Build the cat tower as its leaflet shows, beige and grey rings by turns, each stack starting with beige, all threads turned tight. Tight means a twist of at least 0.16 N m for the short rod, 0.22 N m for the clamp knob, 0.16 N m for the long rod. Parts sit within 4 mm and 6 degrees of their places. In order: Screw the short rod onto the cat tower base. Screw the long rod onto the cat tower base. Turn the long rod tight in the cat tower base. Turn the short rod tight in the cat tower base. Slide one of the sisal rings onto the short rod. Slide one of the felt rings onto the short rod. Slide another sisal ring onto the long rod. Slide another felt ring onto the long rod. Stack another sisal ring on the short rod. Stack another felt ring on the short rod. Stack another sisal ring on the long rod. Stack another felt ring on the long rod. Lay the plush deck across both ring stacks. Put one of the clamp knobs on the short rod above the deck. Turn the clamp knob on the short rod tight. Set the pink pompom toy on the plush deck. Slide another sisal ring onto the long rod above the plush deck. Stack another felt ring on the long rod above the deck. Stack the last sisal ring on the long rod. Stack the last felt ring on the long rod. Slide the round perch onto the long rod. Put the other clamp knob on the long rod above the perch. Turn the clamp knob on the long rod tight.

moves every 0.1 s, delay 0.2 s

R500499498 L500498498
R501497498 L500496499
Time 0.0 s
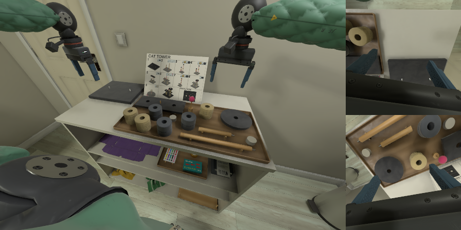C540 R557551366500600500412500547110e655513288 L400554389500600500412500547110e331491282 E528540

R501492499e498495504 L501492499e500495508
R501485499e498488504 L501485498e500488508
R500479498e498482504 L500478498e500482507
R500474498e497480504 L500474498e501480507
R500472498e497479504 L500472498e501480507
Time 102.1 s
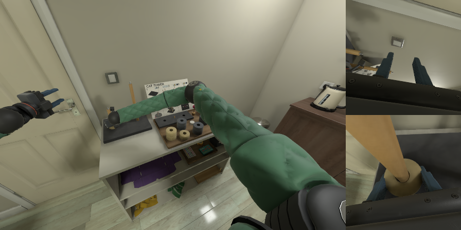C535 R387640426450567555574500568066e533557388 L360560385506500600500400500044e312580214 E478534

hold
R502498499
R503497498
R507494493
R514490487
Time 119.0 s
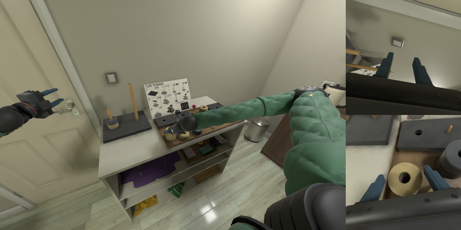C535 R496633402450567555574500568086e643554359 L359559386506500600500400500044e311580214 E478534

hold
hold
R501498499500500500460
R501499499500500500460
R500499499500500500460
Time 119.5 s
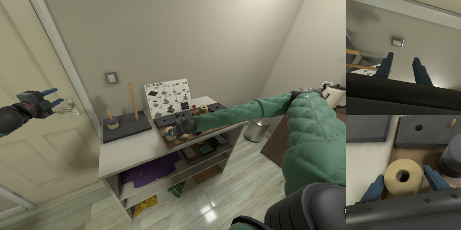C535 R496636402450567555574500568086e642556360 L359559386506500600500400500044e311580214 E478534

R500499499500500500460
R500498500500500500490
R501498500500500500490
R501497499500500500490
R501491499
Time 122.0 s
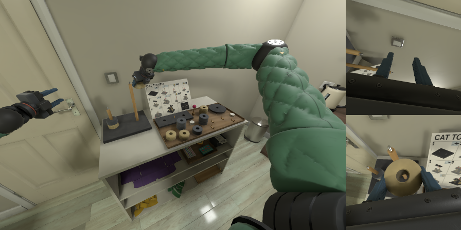C535 R445562435450567555574500568066e598515377 L360559385506500600500400500044e312580214 E478534

R466490522e454501510
R479502514
R493508506
R502507501
R503502499
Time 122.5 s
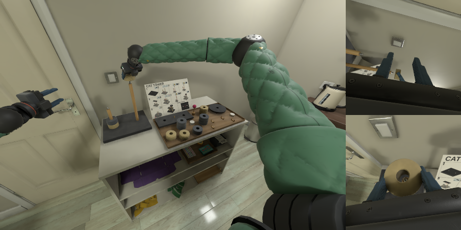C535 R428556445450567555574500568066e579511381 L360559385506500600500400500044e312579214 E478534

hold
hold
hold
hold
hold
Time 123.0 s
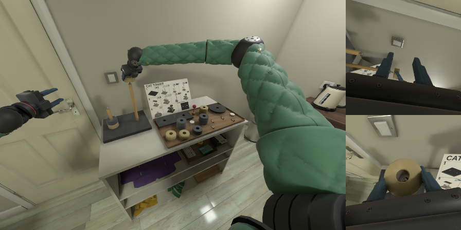C535 R428558445450567555574500568066e578512381 L360559385506500600500400500044e312579214 E478534

hold
R503498499
R504498499
hold
hold
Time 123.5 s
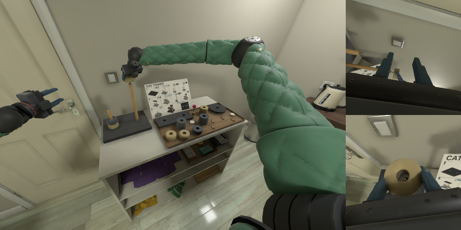C535 R428558445450567555574500568066e579512381 L360559385506500600500400500044e312579214 E478534

hold
R499503500
R497507500
R497510500
R500513499
R502520499
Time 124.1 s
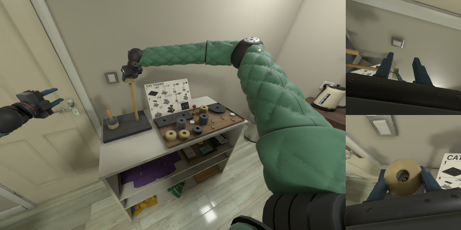C535 R427560446450567555574500568066e577514382 L360559385506500600500400500044e312579214 E478534

R502527499e491515506
R502539499e490519507
R502548499e490527509
R502554499e491531509
R502554499e489533509
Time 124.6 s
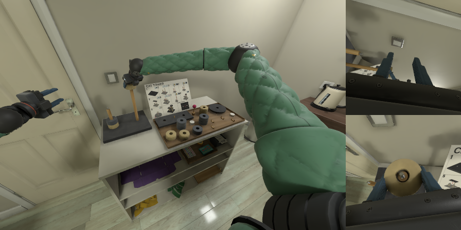C535 R427573446450567555574500568066e577519384 L360559385506500600500400500044e312579214 E478534

R501554499e488532508
R501553499e486534508
R502554499e487535507
R502554498e488536506
R502554499e488537505
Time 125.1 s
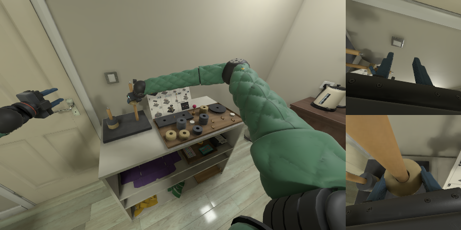C535 R427606446450567555574500568066e574537388 L360559385506500600500400500044e312579214 E478534

R501552499e487536504
R501546499e487533503
R501538499e488530503
R502526499e489521502
R502516499
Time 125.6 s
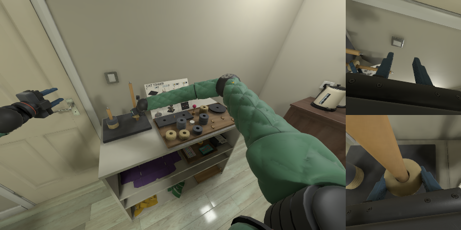C535 R427631446450567555574500568066e572550389 L360559385506500600500400500044e312579214 E478534

R502506499
hold
hold
hold
R501499499
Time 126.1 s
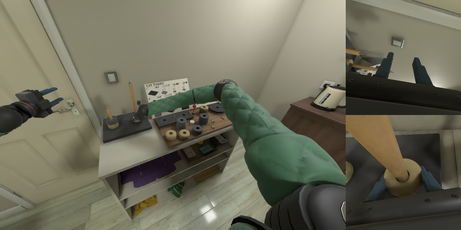C535 R427639446450567555574500568066e571556389 L360558385506500600500400500044e312579214 E478534

hold
R500499499
hold
R500499499
hold
hold
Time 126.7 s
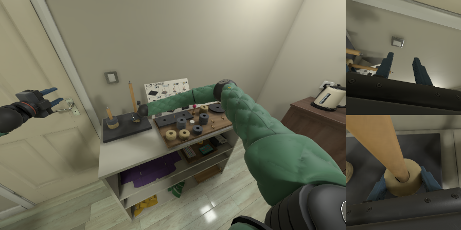C535 R427639446450567555574500568066e570556390 L360558385506500600500400500044e312579214 E478534

R501499499500500500520
hold
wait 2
R502498499
R506495495
R511491490
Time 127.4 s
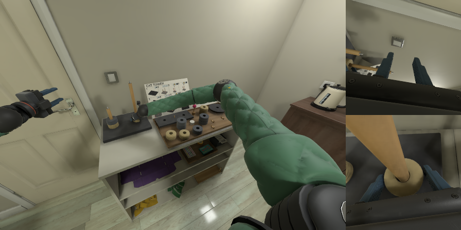C535 R427639445450567555574500568086e570556390 L360558385506500600500400500044e312579214 E478534

R522485482
R533482475e528491496
R544483479e538491493
R550486486e541493491
R554491491e546495488
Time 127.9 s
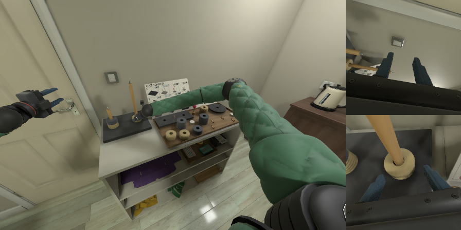C535 R440633437450567555574500568086e586552387 L360558385506500600500400500044e312579214 E478534

R554491494e546494486
R555493494e546495484
R555490494e545494482
R555492493e544496480
R556492494e545498477
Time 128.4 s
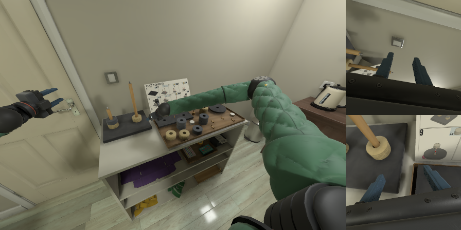C535 R465629433450567555574500568086e607550380 L360559385506500600500400500044e311580214 E478534

R554491495e542497476
R554491494e541495474
R554491494e540496472
R552492494e538500471
R548492494e534500472
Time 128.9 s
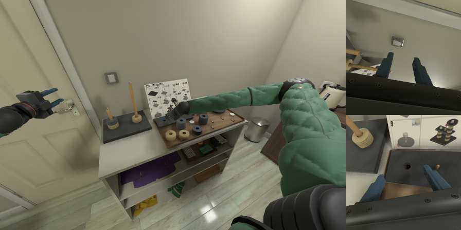C535 R493625430450567555574500568086e633547366 L359559385506500600500400500044e311580214 E478534

R544493494e530500473
R533494496
R521497497
R509496499
R503499499
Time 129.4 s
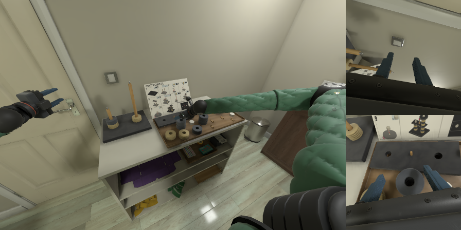C535 R516621428450567555574500568086e654547348 L359558386506500600500400500044e310579215 E478534

hold
hold
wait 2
R500498499
R499498499
hold
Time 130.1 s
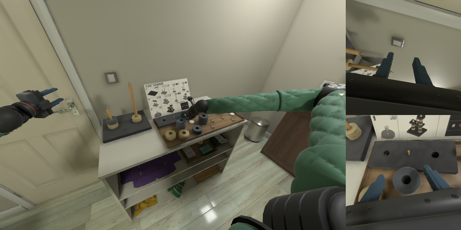C535 R517621428450567555574500568086e655547348 L359559386506500600500400500044e311579214 E478534

hold
hold
R500506499e493497508
R500515500
R499524501
R499530502
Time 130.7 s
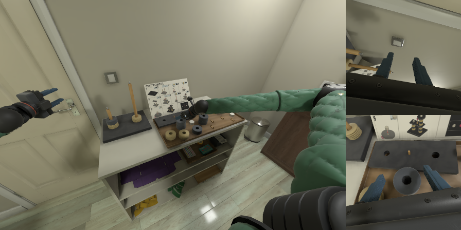C535 R516623428450567555574500568086e654548348 L359560386506500600500400500044e311580214 E478534

R499524502
R499515500e491504509
R500507499
R500500499
hold
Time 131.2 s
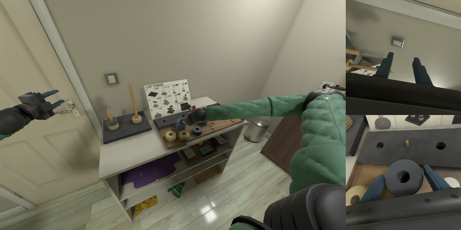C535 R516637429450567555574500568086e651553352 L359561386506500600500400500044e311581214 E478534

R500498499500500500460
R500499499500500500460
R500499499500500500460
R500499499500500500460
R500497499500500500490
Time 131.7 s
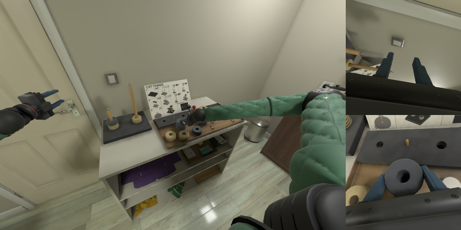C535 R516638429450567555574500568067e651553352 L359561386506500600500400500044e311581214 E478534

R500490499500500500490
R499480499500500500490
R493465500e493487505
R483454502e488481510
R471452504e477478519
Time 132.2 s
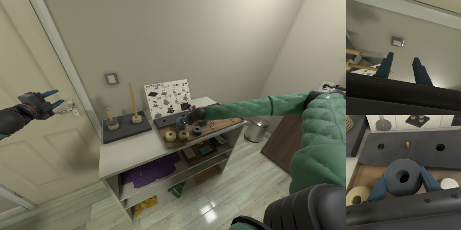C535 R516634429450567555574500568066e652552351 L359561386506500600500400500044e311581214 E478534

R463457506e470479525
R458458507e464478528
R459459507e464478526
R459458506e464478524
R461459506e461478523
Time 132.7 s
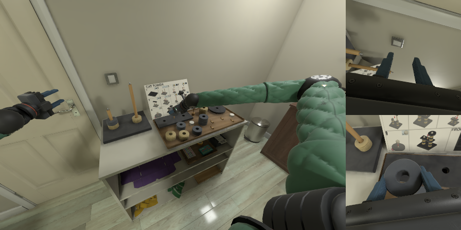C535 R500611432450567555574500568066e642541359 L359560386506500600500400500044e311580214 E478534

R460458506e460478522
R458457507e459477521
R459460507e458478519
R459459507e458478517
R459459507e456478516
